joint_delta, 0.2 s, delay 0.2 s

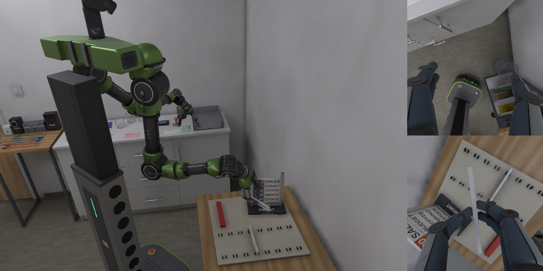R joints 68 -12 117 35 -67 113, 288 -579 992, 9 -31 -95, -98 14 -14, 2, tips 0 -11 145, 12 9 147, -12 9 146. L joints 7 36 53 40 -76 100, 714 222 972, 7 -1 -100, 39 -92 3, 126, tips 0 75 145, 12 -74 147, -12 -74 147. Torso joints 774. Base. Camera -591 -1088 1870, 65 59 -47, 64 -76 -6

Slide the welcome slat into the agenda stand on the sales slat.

R385617504522309407498t500514494i500486494m500488495 B500500500
